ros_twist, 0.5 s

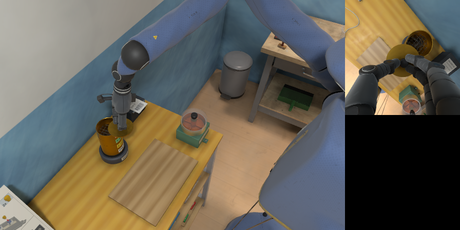R 716 315 1094, 10 14 -99, 81 -59 0, 12, tips 0 -17 176, 15 16 178, -15 18 178. Camera 86 732 1999, 42 -49 -76, -75 -66 0

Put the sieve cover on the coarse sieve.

twist: {linear: {x: 0.095, y: 0.015, z: -0.037}, angular: {x: 0.00, y: 0.00, z: 0.00}}
gripper: {position: 0.000}
thumb: {thumb_x: 0.000, thumb_y: 0.000, thumb_z: 0.000}
index: {index_x: 0.000, index_y: 0.000, index_z: 0.000}
middle: {middle_x: 0.000, middle_y: 0.000, middle_z: 0.000}
